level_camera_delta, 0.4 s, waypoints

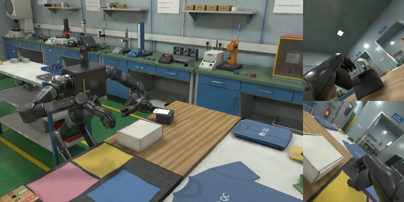R -238 672 1318, 33 94 -12, 88 -35 -32, 30, tips 15 25 124, 21 69 125, 4 69 126, -13 70 121, -28 72 109. L -11 760 1769, 91 24 -34, -23 97 9, 28, tips 15 -25 124, 21 -68 126, 4 -69 125, -12 -69 122, -27 -71 109. Base. Camera 1659, 0 36 93, 100 -1 0

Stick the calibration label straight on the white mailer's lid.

R500500500500500500501t500500501i500500500l500500500 L503505504500498500499t500501500i500500500m500500500l500500500 B500500500
